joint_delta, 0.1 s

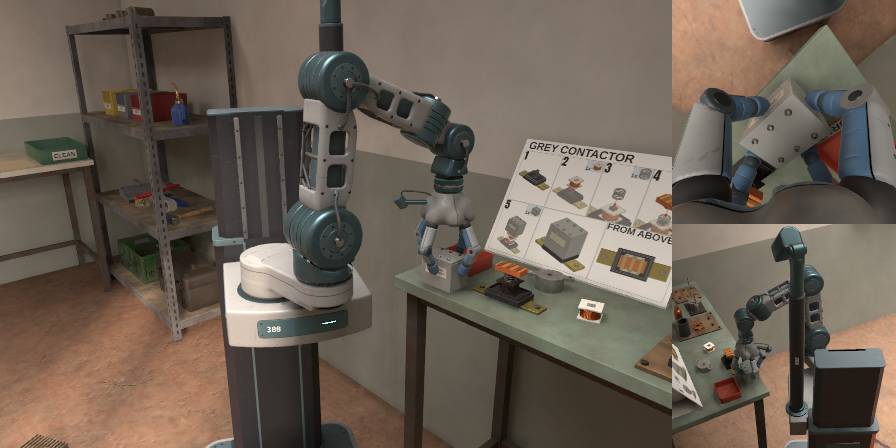R joints -29 -77 -1 124 1 57 -11, 127 361 55, 0 0 -100, -45 89 0, 51, tips 0 -35 156, 46 0 157, 0 35 157, -44 0 157. Torso joints 528. Base. Camera 1093 -85 496, -93 20 -32, 22 98 -2

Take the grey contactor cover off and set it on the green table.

R502500505507497487501485t500528487i457500481m500459477r544500480 B500500500
